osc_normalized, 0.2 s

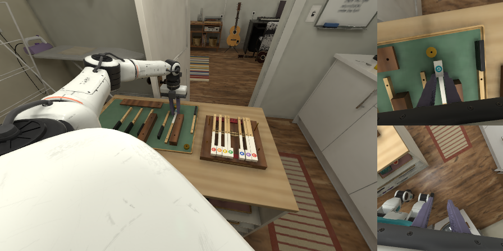R 310 -290 1075, 0 0 -100, -1 -100 0, 40. L 485 576 844, 0 -1 -100, 63 -78 0, 21. Base. Head 48 44. Camera 125 61 1350, 48 53 -70, 75 -67 0

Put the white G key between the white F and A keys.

[0.000, 0.000, 0.000, 0.000, 0.000, 0.000, 0.38, 0.000, 0.000, 0.007, 0.000, 0.000, 0.000, 1.00, 0.000, 0.000, 0.000, 0.000, 0.000]
